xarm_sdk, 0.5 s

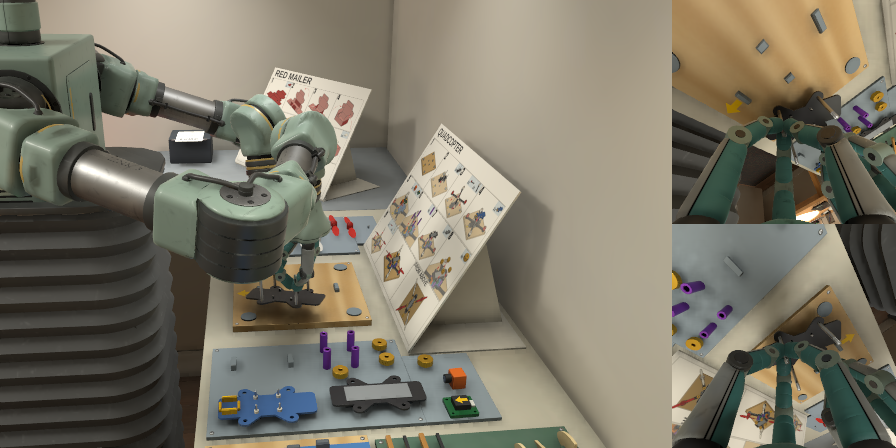R 427 -117 86, -5 12 -99, -32 94 13, 0, tips 0 -6 146, 6 4 146, -9 5 146. L 397 -34 81, 8 -27 -96, 98 -18 13, 0, tips 0 7 146, 7 -4 147, -7 -4 146. Base. Camera 364 -1097 572, 12 92 -37, 99 -12 2
right.set_servo_cartesian([427.2, -116.6, 86.1, 172.4, -0.3, -161.2])
right.set_gripper_position(0)
right.move_thumb(0.0, -5.8, 146.3)
right.move_index(6.4, 3.6, 146.3)
right.move_middle(-8.7, 4.8, 146.0)
left.set_servo_cartesian([396.6, -34.0, 80.8, 172.1, 14.3, 77.7])
left.set_gripper_position(0)
left.move_thumb(0.0, 7.0, 146.0)
left.move_index(7.5, -4.3, 146.6)
left.move_middle(-6.9, -4.2, 146.3)
base.move(0.0, 0.0, 0.0)

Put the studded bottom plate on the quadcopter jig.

right.set_servo_cartesian([462.3, -45.0, 80.9, 168.9, -0.2, -140.3])
right.move_thumb(0.0, 2.7, 141.4)
right.move_index(-6.4, -1.5, 138.4)
right.move_middle(4.3, -1.5, 138.3)
left.set_servo_cartesian([404.0, 21.7, 81.4, 174.3, 11.5, 99.4])
left.move_thumb(0.0, -1.7, 141.1)
left.move_index(-5.2, 2.9, 138.5)
left.move_middle(5.2, 2.6, 138.4)
base.move(0.1, 0.0, 0.0)
